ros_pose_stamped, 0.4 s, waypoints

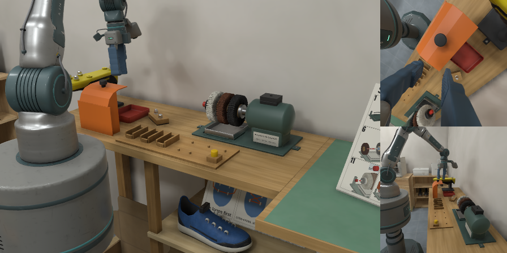R 481 219 204, -3 -11 -99, 88 47 -8, 44. Base. Camera -480 -954 569, 70 62 -37, 65 -76 -3
pose: {position: {x: 0.4806, y: 0.2194, z: 0.2043}, orientation: {x: 0.512, y: 0.857, z: -0.055, w: 0.016}}
gripper: {position: 0.0444}
base: {forward: 0.0000, left: 0.0000, turn_left: 0.000}

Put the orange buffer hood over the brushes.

pose: {position: {x: 0.4427, y: 0.2647, z: 0.2020}, orientation: {x: 0.670, y: 0.742, z: -0.004, w: 0.001}}
base: {forward: 0.0000, left: 0.0000, turn_left: -0.001}
